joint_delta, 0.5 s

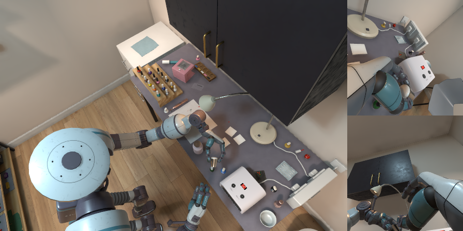R joints 7 34 -8 131 2 19 62, 517 -119 186, 56 82 -11, 46 -20 86, 46, tips 22 25 153, 33 91 154, 9 91 154. L joints 52 18 -13 106 72 -87 50, 657 14 128, -46 -80 -39, -86 30 41, 33, tips 22 -29 153, 34 -82 154, 9 -83 154. Torso joints 393. Base. Camera 473 -366 1339, 5 53 -85, 93 -34 -16

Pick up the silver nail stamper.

R514411458463481574482501t500499500i500501500 L452478527579601457657485t500491498i499505498m500505498 T499 B500500500
